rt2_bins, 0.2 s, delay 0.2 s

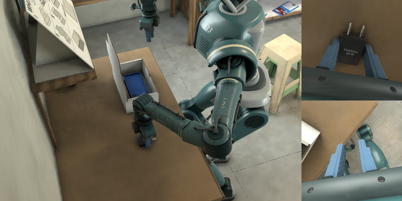R 349 -149 128, -1 0 -100, -34 -94 1, 24. L 361 341 12, 1 0 -100, -41 91 0, 41. Base. Camera 290 1208 1184, 3 -67 -74, -100 -2 -3

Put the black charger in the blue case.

0 128 128 128 128 128 128 199 128 128 134 128 128 128 177 128 128 128
